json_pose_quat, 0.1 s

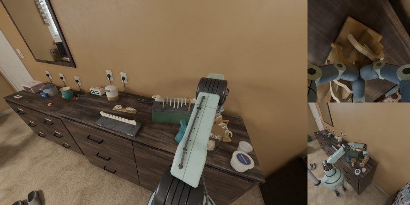R -126 -680 1010, -25 -9 -96, -89 -36 27, 5, tips 0 -9 133, 10 5 134, -10 6 134. Base. Head -64 36. Camera 8 132 1580, 36 -73 -59, -90 -44 0
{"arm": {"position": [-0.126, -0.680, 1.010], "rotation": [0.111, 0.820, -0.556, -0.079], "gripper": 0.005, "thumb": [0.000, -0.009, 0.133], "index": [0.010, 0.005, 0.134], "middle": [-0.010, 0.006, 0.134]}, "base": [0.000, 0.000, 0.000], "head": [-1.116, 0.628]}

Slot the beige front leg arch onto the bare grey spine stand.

{"arm": {"position": [-0.127, -0.681, 1.008], "rotation": [0.110, 0.820, -0.556, -0.078], "gripper": 0.000, "thumb": [0.000, -0.005, 0.129], "index": [0.001, 0.000, 0.126], "middle": [-0.001, 0.001, 0.126]}}
